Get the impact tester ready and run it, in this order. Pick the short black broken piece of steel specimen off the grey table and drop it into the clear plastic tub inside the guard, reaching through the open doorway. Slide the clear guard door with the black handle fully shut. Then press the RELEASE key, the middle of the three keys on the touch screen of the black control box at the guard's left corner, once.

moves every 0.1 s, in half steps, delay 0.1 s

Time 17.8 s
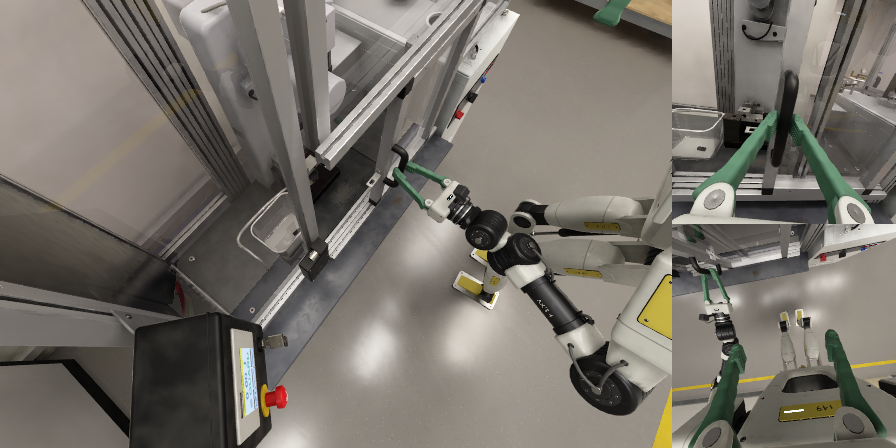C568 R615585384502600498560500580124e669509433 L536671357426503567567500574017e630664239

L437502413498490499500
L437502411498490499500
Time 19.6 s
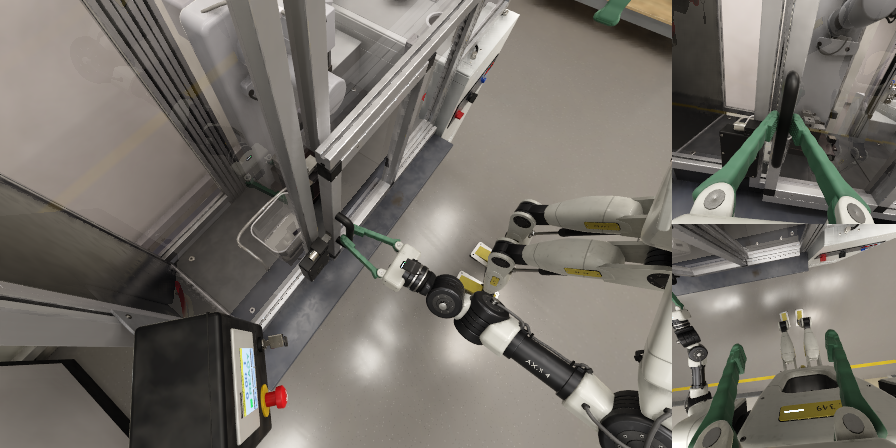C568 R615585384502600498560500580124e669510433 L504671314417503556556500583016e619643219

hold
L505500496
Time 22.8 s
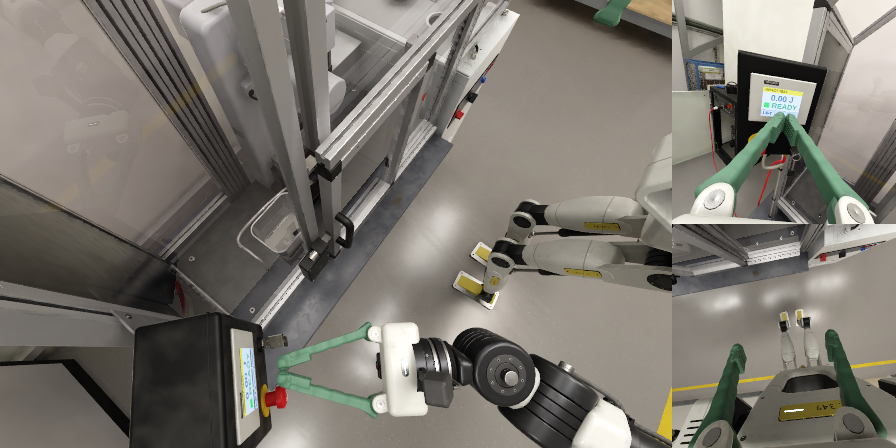C568 R615585384502600499560500580124e669510433 L482604244400499496496500600000e624605201

L477502498
L477500498
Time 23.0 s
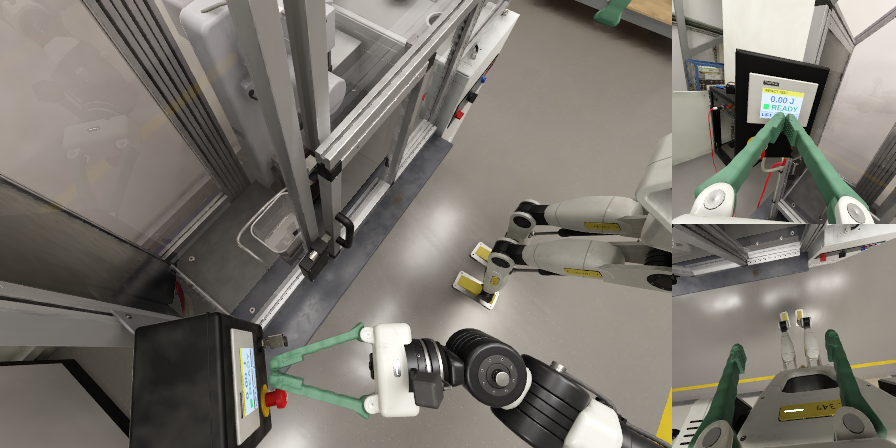C568 R615585384502600499560500580124e669510433 L479604243400499496496500600000e621604202

L480500497e479488502
L485500496e484488501
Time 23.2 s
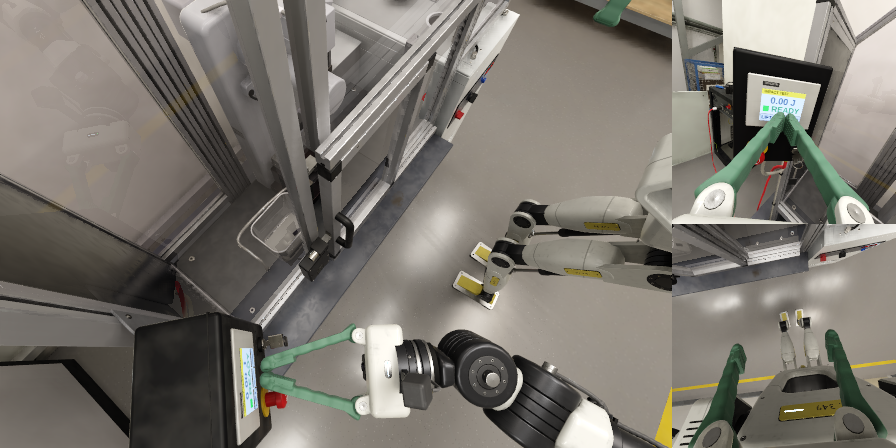C568 R615585384502600499560500580124e669510433 L476604243400499496496500600000e619604202

L488500499e489496502
hold
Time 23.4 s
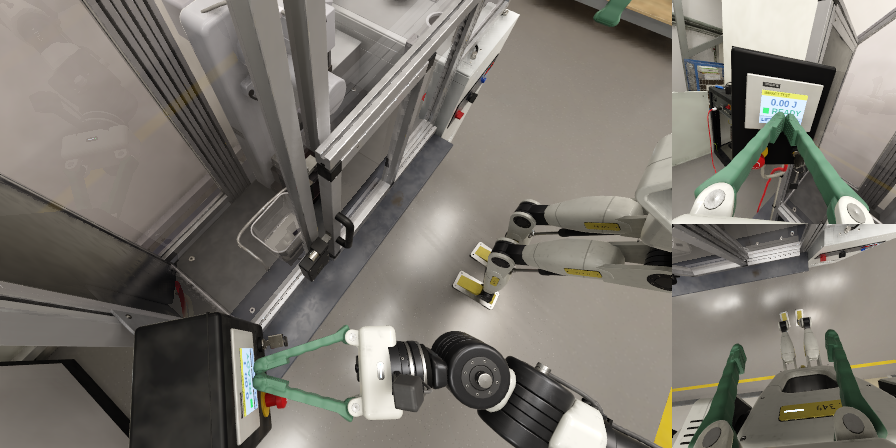C568 R615585384502600499560500580124e669510433 L475604243400499496496500600000e618603202

hold
hold
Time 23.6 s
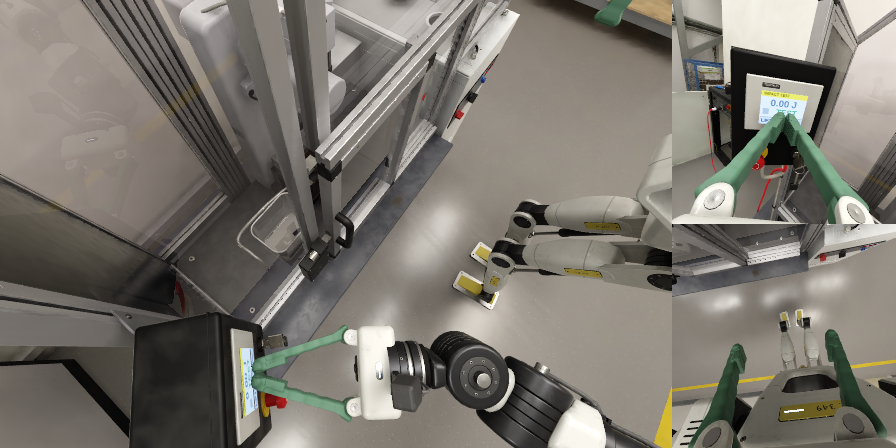C568 R615584384502600499560500580124e669510433 L475604243400499496496500600000e617603202

hold
L512500501
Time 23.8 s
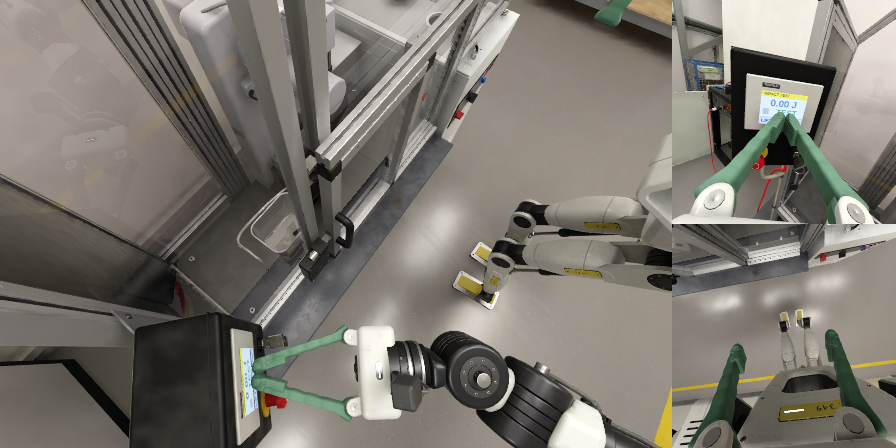C568 R615584384502600499560500580124e669510433 L475604243400499496496500600000e617603202

L532500507500500500540
L558500513500500500540
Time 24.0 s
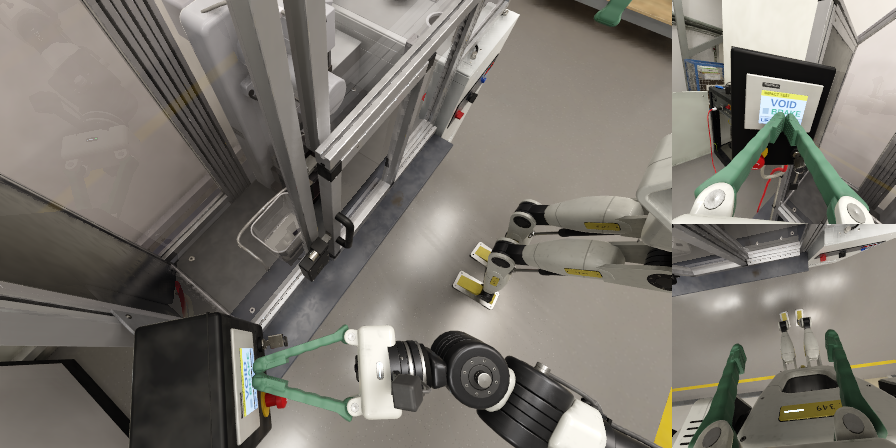C568 R615585384502600499560500580124e669510433 L475604243400499496496500600000e618603202

L576500515500500500540e558510493
L581498515500500500540e562506494
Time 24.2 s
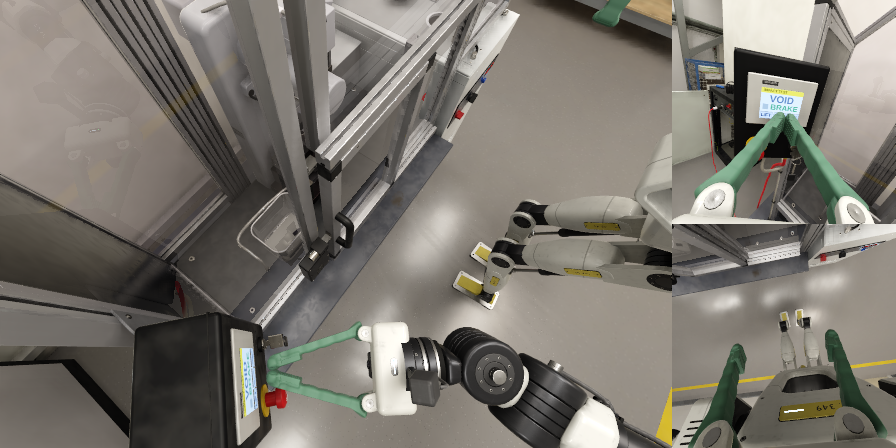C568 R614585384502600498560500580124e669510433 L481604244400500496496500600001e623604201

L571498515499500502540e557508498
L552500511499500502540e543508500
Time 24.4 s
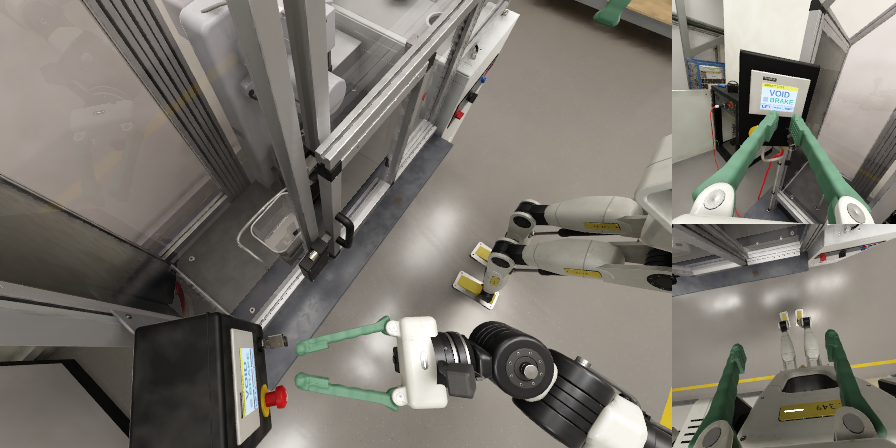C568 R615585384502600498560500580124e669510433 L490604246400500496496500600026e630605201

L534502508500500500540
L516500505500500500540
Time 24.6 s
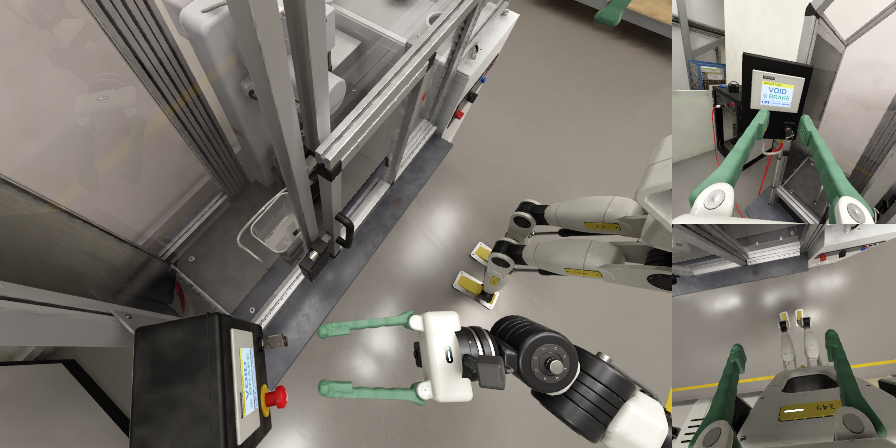C568 R615585384502600499560500580124e669510433 L496604247400499496496500600054e635606201

L504500501500500500540
L500500500500500500540
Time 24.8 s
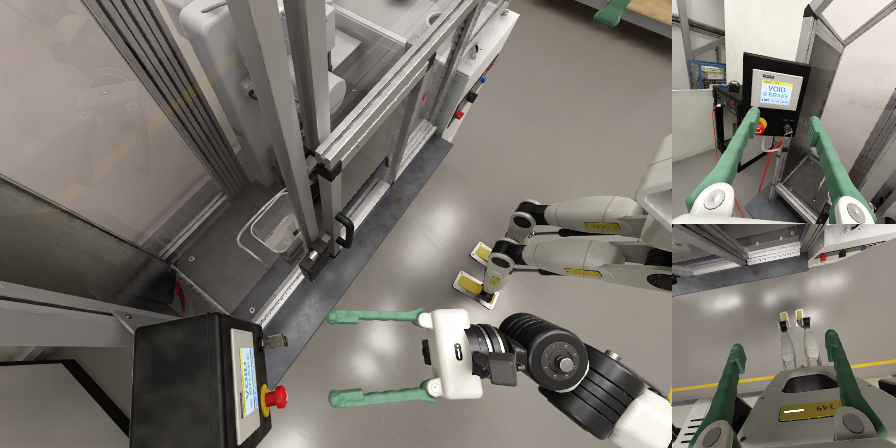C568 R615585384502600498560500580124e669509433 L498604248400499496496500600083e637606201

L500500500500500500527
hold
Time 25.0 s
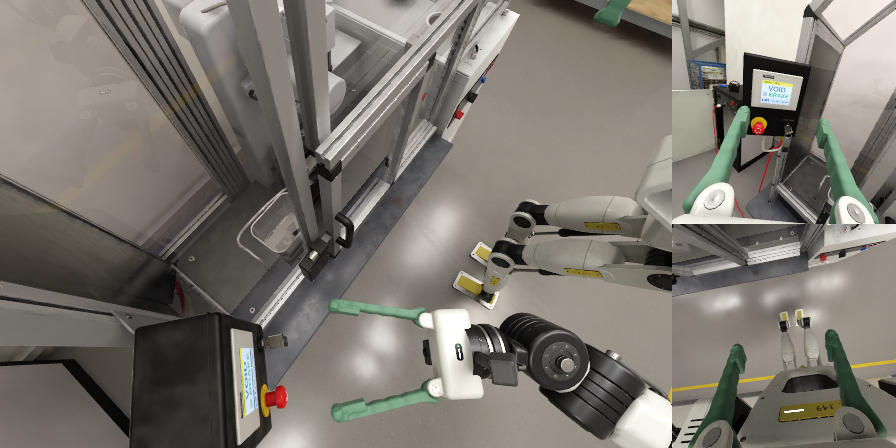C568 R615585384502600499560500580124e669510433 L498604248400499496496500600112e637606201

hold
hold
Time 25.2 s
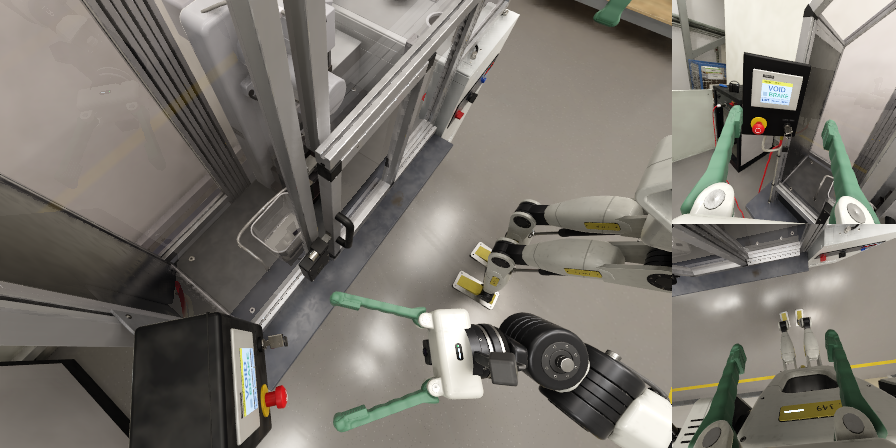C568 R615585384502600499560500580124e669510433 L498604248400499496496500600124e637606201

hold
hold
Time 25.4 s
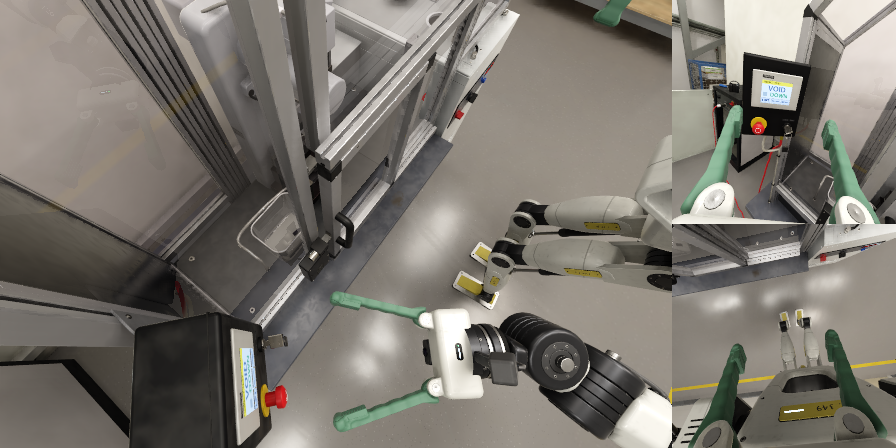C568 R615585384502600499560500580124e669509433 L498604248400499496496500600124e637606201

hold
hold
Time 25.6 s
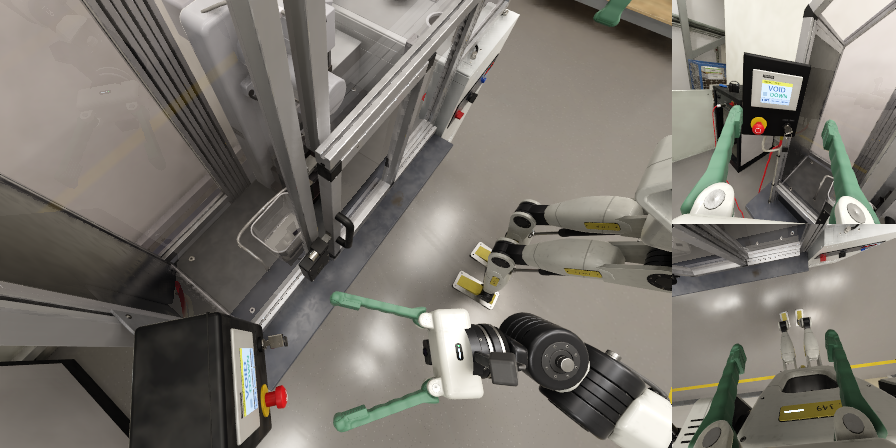C568 R615585384502600499560500580124e669509433 L498604248400499496496500600124e637606201

hold
hold
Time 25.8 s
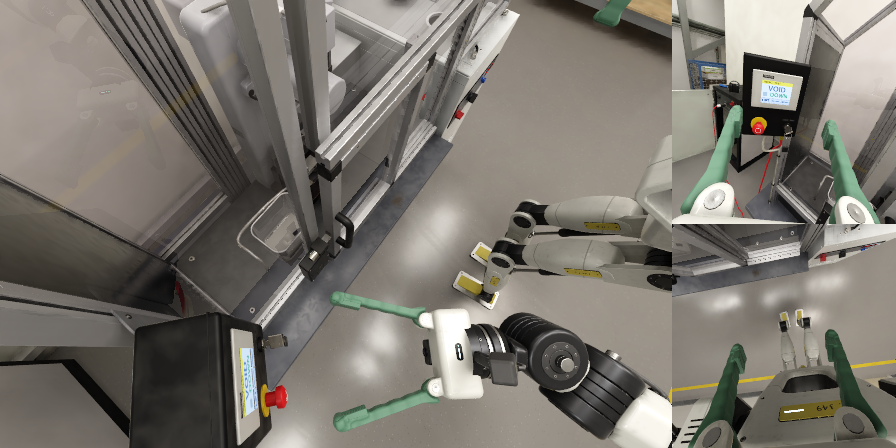C568 R615585384502600499560500580124e669509433 L498604248400499496496500600124e637606201

hold
hold
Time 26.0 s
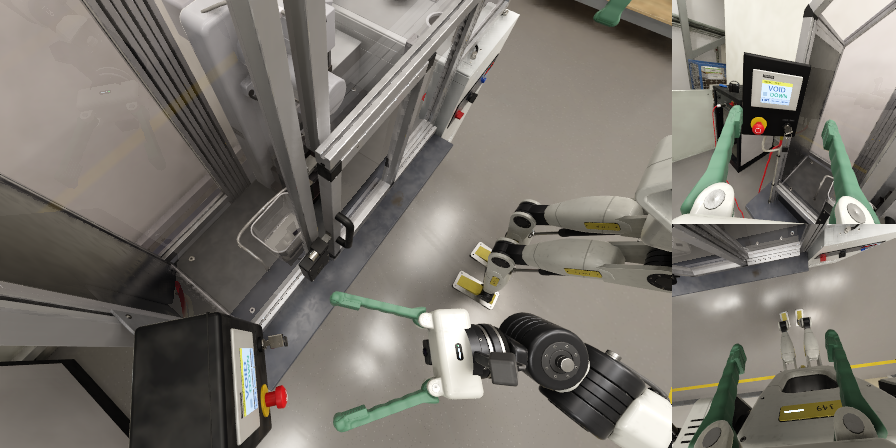C568 R615585384502600499560500580124e669509433 L498604248400499496496500600124e637606201

done
